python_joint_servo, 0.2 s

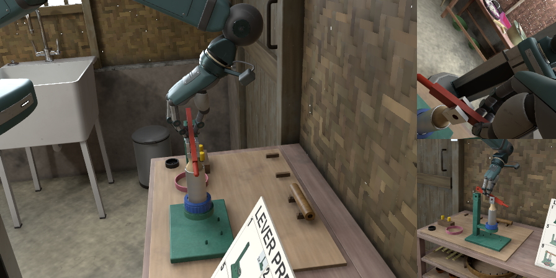R joints -1 57 58 103 161, 588 5 261, -5 19 -98, -96 -27 -1, 5, tips 15 35 124, 23 55 125, 6 55 125. Torso joints 750. Base. Camera 761 -727 584, -16 89 -42, 99 15 -7
arm.servo_j([-0.016, 1.002, 1.006, 1.800, 2.816])
arm.gripper.move(0.005)
arm.move_thumb(0.015, 0.035, 0.124)
arm.move_index(0.023, 0.055, 0.125)
arm.move_middle(0.006, 0.055, 0.125)
torso.move(0.750)
base.move(0.000, 0.000, 0.000)

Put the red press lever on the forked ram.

arm.servo_j([-0.018, 1.001, 1.008, 1.796, 2.823])
arm.gripper.move(0.000)
arm.move_thumb(0.015, 0.048, 0.120)
arm.move_index(0.023, 0.049, 0.123)
arm.move_middle(0.006, 0.048, 0.121)
